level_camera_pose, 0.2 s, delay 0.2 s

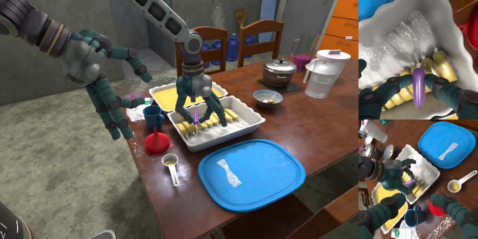R -133 290 558, 67 68 29, -21 55 -81, 54, tips 0 -43 232, 37 164 207, 0 40 235, -37 164 207. L 64 545 727, 8 100 -1, -99 8 9, 22, tips 0 27 231, 37 -125 231, 0 -22 233, -37 -125 232. Camera 619, -2 60 80, 100 3 0
R467572390567568529479555419054t500500500i500500500m500500500r500500500 L516636432508600499401508509022t500500500i500500500m500500500r500500500

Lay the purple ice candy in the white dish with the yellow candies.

L517638431508600499401508509007t500484494m500523491
